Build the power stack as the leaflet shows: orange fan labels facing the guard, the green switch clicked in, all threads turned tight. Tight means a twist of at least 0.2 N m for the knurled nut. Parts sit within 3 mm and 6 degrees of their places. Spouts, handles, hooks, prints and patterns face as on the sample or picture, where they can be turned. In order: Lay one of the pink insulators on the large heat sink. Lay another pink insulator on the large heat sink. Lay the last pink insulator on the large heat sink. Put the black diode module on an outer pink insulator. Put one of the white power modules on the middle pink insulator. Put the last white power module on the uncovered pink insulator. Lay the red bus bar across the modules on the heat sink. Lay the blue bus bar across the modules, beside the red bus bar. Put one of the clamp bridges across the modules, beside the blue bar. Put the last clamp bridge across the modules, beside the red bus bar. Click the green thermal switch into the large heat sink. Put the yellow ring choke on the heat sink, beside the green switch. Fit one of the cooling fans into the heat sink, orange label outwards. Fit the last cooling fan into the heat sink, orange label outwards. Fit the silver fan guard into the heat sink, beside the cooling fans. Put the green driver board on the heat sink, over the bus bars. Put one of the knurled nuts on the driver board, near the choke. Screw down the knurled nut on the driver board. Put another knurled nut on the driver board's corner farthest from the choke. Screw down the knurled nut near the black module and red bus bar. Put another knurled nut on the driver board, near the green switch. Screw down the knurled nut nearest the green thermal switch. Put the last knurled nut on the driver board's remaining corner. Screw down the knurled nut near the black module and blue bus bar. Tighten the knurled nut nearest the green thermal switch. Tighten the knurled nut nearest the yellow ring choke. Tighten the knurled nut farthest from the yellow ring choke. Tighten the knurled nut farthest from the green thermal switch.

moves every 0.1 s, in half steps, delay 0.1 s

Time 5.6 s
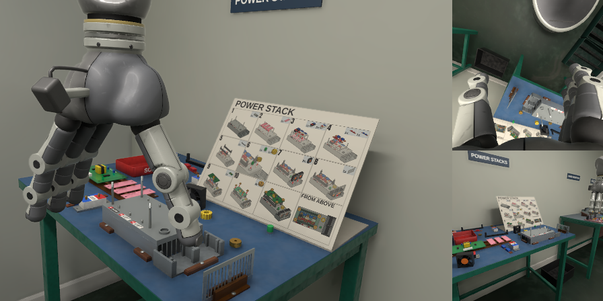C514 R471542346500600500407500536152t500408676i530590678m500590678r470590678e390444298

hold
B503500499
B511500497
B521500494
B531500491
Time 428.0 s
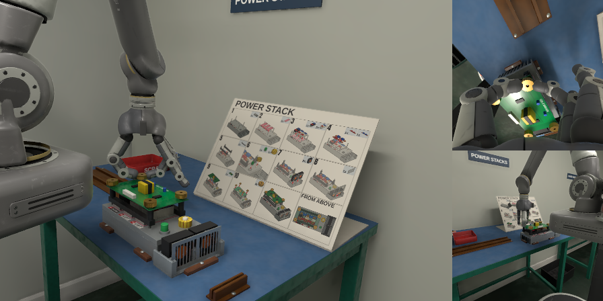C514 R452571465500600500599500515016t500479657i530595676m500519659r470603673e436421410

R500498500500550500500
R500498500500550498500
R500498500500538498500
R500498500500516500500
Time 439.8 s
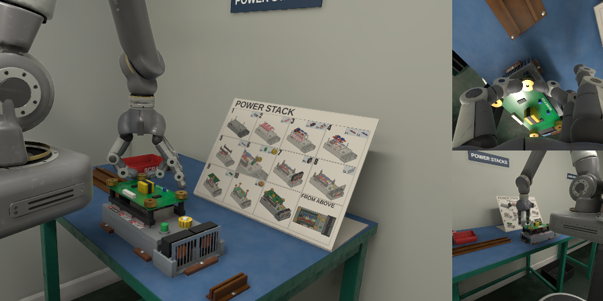C514 R452572465500600500600500505016t500479657i530598676m500519659r470598676e435421411

R500498500500550500500
R500500500500538500500
R500498500500518500500t500518489i500499500m500470480r500499500
hold
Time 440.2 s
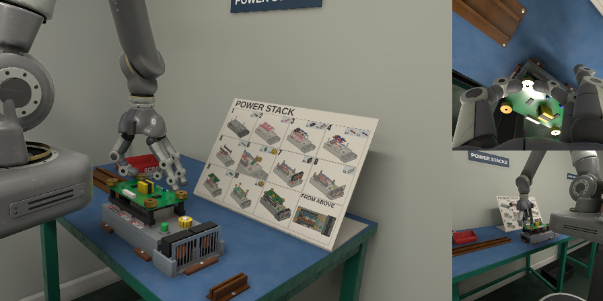C514 R452571465500600500598500478016t500479657i530597676m500519659r470597676e435421411

hold
Ri500498501m500470481r500498501
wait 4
Rt500510495m500483491
Rt500501500m500499500
Rt500498500m500501500
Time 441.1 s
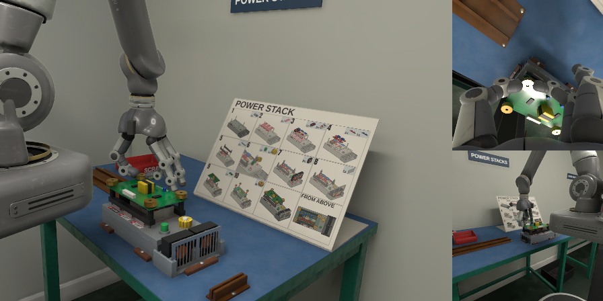C514 R452571465500600500598500478018t500478657i530595677m500520660r470595677e435421411

R500498500t500497500m500502500
Rt500497499m500502499
Rt500496499m500503499
hold
Rt500498500i500507496m500502500r500507496
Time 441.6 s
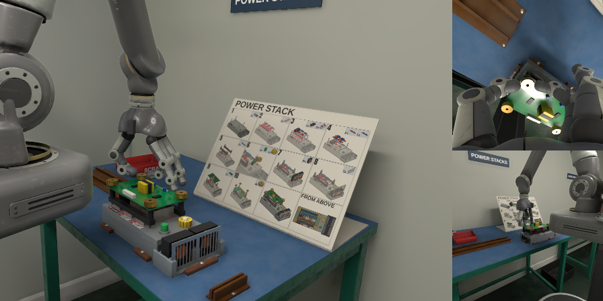C514 R452571465500600500598500478026t500474657i530595677m500524659r470595677e435421410

Rt500499501i500517491r500517491
Ri500519489r500519489
Ri500517489r500518488
Ri500512491r500513490
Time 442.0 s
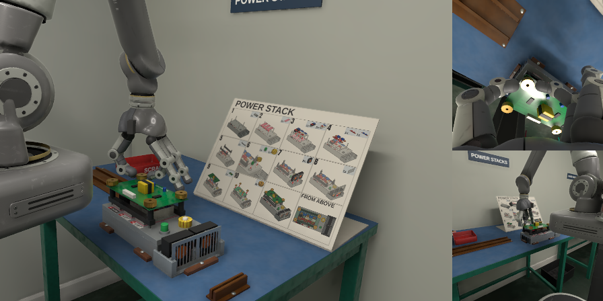C514 R452571465500600500598500478028t500473657i530613666m500524659r470613666e435421410

Ri500511491r500510492
Rr500507494
hold
Ri500502498
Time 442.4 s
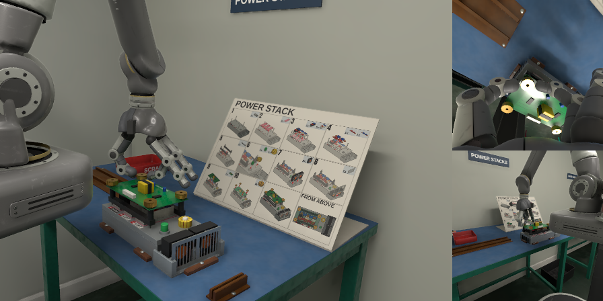C514 R452571465500600500598500478028t500473658i530624658m500524659r470624657e435421410

hold
R500502500
hold
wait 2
R500500500500456500500
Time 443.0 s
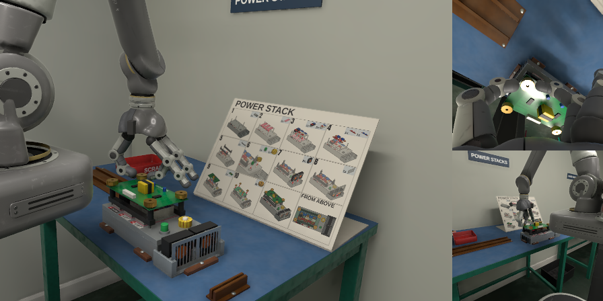C514 R452571465500600500598500478028t500473658i530624657m500524659r470624657e435421411

R500500502500414500500
R500500502500402500500
R500500500500400500500
R500500500500400500500
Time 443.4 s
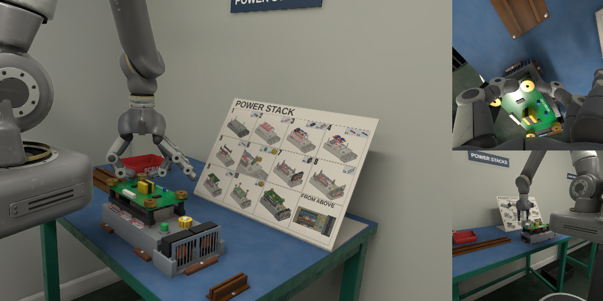C514 R452571465500600500592500539028t500473658i530624657m500524659r470624657e438422410

R500500500500400500500
R500498500500400500500
R500498500500402500500e522502488
R500500500500402500500
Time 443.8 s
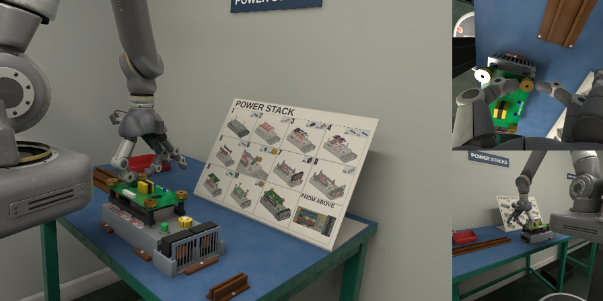C514 R452571465501600500537500593028t500473658i530624657m500524659r470624657e441422408

R502502498500402502500
R500500498500402502500
R500498500500400500500t500504500m500497500
R500500500500400500500t500507500m500493500
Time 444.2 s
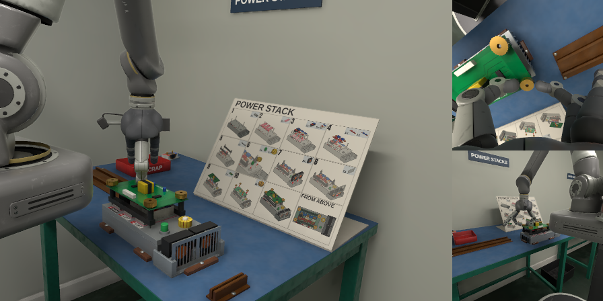C514 R452571465500600500462500592028t500473658i530624657m500524659r470624657e446423406

R500502500500408500500t500505498i500498502m500492497r500498502
R502500500500446500500t500511494i500494505m500482490r500493506
R500500502500482500500t500518490i500493506m500472482r500493506
Rt500519489i500492506m500471480r500492506
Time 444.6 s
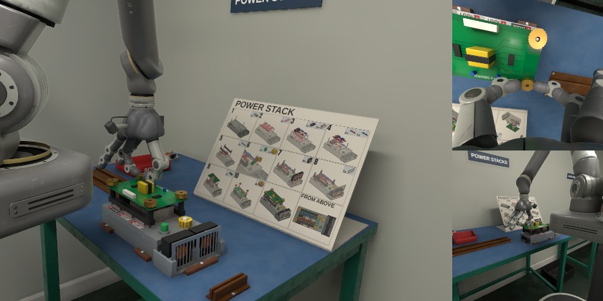C514 R452572465500600500420500560018t500478657i530621660m500519658r470621660e449424405

Rt500520489i500492506m500470480r500492506
R502498502500506500500t500520489i500492506m500469480r500492506
R502498502500526500500i500492505r500492505
R500498502500548500500i500492505r500492505
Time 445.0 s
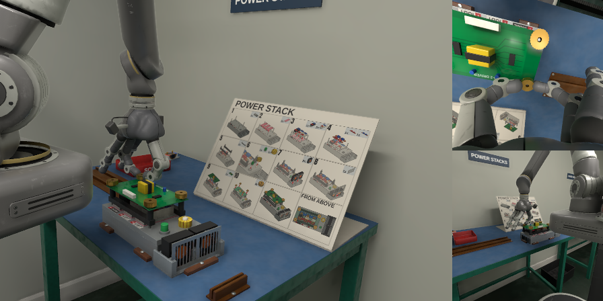C514 R452572464500600500422500562017t500479656i530612667m500519658r470611667e449424405

R500498502500556500500i500492505r500492505
R500498502500558500500i500492505r500492505
R500498502500558500500i500492505r500492504
R500498502500556500500
